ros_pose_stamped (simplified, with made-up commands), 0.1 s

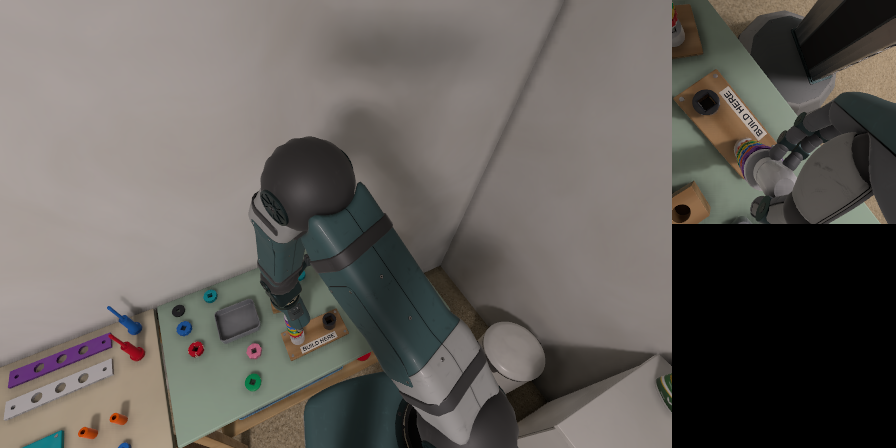R 396 238 240, 53 28 -80, -71 -38 -60, 35, tips 15 22 124, 24 71 125, 6 73 125. Base. Camera 16 164 1055, 62 -8 -78, -12 -99 0
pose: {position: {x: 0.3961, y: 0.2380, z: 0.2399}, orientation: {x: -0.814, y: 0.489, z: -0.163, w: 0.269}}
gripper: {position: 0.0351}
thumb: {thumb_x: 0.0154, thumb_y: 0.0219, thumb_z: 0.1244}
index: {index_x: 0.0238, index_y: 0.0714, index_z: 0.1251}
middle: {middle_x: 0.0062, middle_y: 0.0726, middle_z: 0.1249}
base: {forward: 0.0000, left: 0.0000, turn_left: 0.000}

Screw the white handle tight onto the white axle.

pose: {position: {x: 0.3955, y: 0.2380, z: 0.2400}, orientation: {x: -0.774, y: 0.547, z: -0.185, w: 0.260}}
gripper: {position: 0.0197}
thumb: {thumb_x: 0.0160, thumb_y: 0.0282, thumb_z: 0.1233}
index: {index_x: 0.0233, index_y: 0.0704, index_z: 0.1250}
middle: {middle_x: 0.0062, middle_y: 0.0711, middle_z: 0.1243}
base: {forward: 0.0000, left: 0.0000, turn_left: -0.001}
